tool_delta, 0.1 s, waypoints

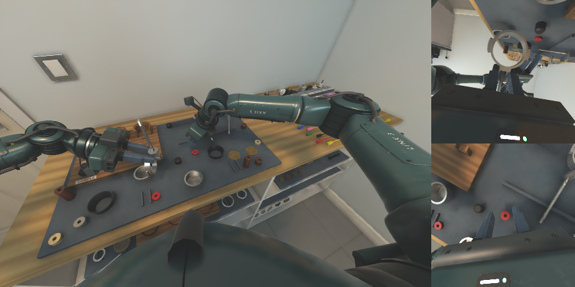R -86 377 401, -43 88 21, 45 0 90, 39. L -183 307 267, 89 43 13, -14 -1 99, 20. Base. Camera 458, 0 70 72, 100 0 0

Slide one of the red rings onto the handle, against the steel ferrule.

R483500531 L500500500501501501480 B500500500
